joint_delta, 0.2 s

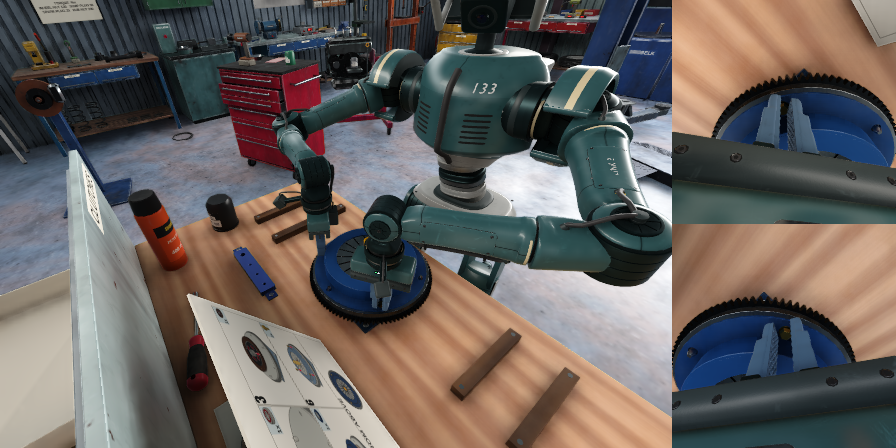R joints 70 33 -79 103 -106 94 105, 438 -113 90, 0 0 -100, -61 -79 0, 16. L joints 79 30 -89 96 -101 86 93, 461 98 88, 1 0 -100, 43 -90 0, 10. Torso joints 484. Base. Camera 777 347 593, -52 -61 -60, -74 68 -5

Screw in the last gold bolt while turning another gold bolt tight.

R501499499498501499478500 L500500499499501500481490
